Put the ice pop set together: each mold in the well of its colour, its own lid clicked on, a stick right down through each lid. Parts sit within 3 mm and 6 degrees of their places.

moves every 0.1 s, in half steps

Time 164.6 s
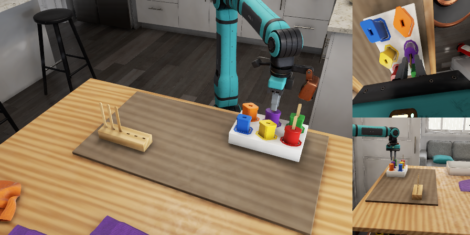C537 R580667481500600500545500590018

R496432503
R486412502
R455410500
R421416501500500500512
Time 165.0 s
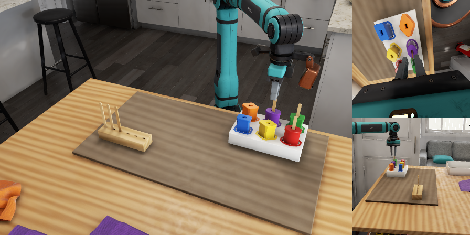C537 R577655481500600500545500590018

R388432501
R369446500
R355460500
R349470499
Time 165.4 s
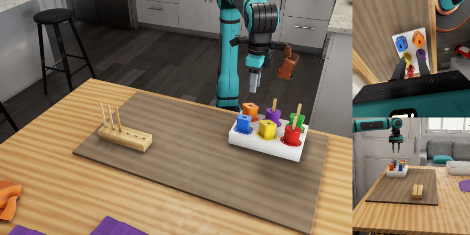C537 R558647481501600500544500590030

R346478500
R346482500
R344486499
R344490499
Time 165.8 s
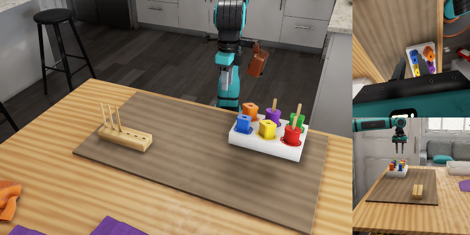C537 R538645481501600500544500590030

R343494501
R343496501
R343498501
R343502501
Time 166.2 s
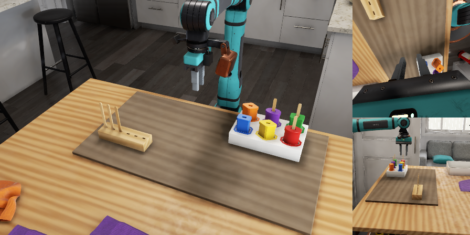C537 R512644481501600499544500590030

R344504499
R344506499
R344508499
R344512499
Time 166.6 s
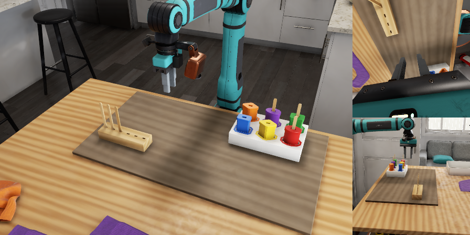C537 R488645481501600499544500590030

R344516499
R344520499
R346526500
R349530499
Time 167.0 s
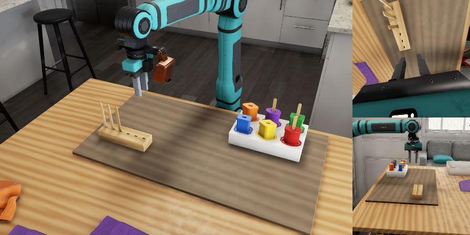C537 R468648480501600499544500590030

R362538499
R382544500
R415544501
R445538502
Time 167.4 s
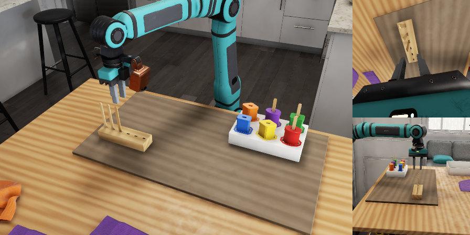C537 R449654480501600500545500590030

R472528502
R488518501
hold
R500504500
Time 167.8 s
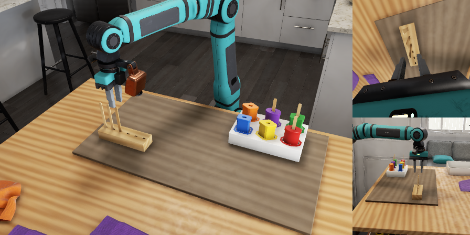C537 R445658480500600500544500590030

hold
R502500501
hold
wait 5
R502512501
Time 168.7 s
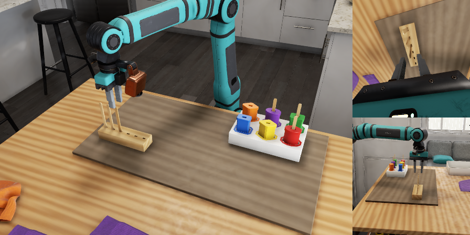C537 R445658480500600500544500590030

R502526501
R501540503
R501546503
R501540503
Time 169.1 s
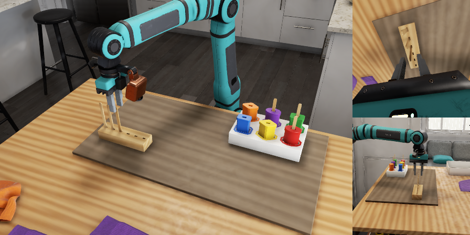C537 R445663480500600500544500590030

R502532501
R502520501
R502512501
hold
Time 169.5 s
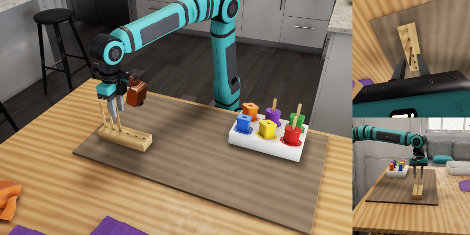C537 R445668480500600500544500590030

hold
hold
R502498501500500500470
hold
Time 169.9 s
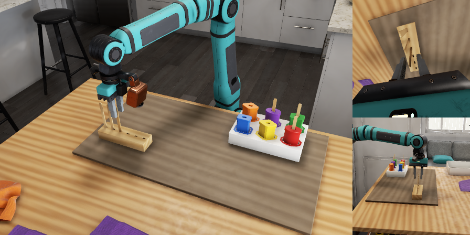C537 R445668480500600500544500590029

hold
hold
R502488501
R502472501
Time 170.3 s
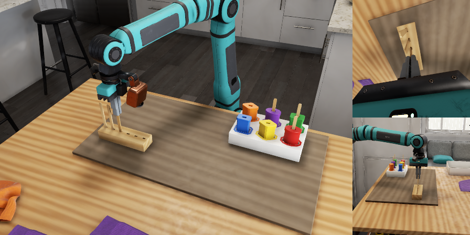C537 R445668480500600500544500590002

R504450502
R511430501
R532416498
R565410494
